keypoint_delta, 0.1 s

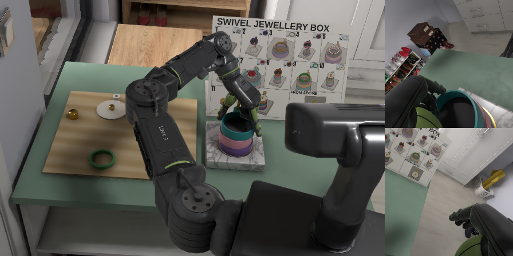R 501 631 770, 0 100 0, 30 0 95, 96, tips 15 -12 123, 21 106 124, 4 106 125, -13 107 122, -28 104 102. L 186 846 1018, 0 100 -7, -84 3 54, 73, tips 15 13 123, 15 -107 123, 6 -44 73, -10 -41 63, -21 -39 57. Base. Camera 951, 4 65 76, 100 -7 0

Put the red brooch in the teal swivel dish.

R500500500500500500500500500 L500500500504499498497500503t500499501i500500500m500500500r500500501l500500502 B500500500
